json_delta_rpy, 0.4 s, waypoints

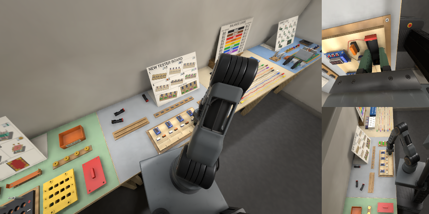R 315 -226 37, 0 0 -100, -98 -21 0, 21. Base. Head -19 53. Camera 10 143 746, 57 -20 -80, -32 -95 0

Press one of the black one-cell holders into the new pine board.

{"arm": {"position": {"x": 0.1, "y": 0.1, "z": -1.0}, "rotation": {"roll": 0.0, "pitch": -0.1, "yaw": 0.0}, "grip": 0.38}, "base": {"forward": 0.1, "left": 0.0, "turn_left": 0.0}}
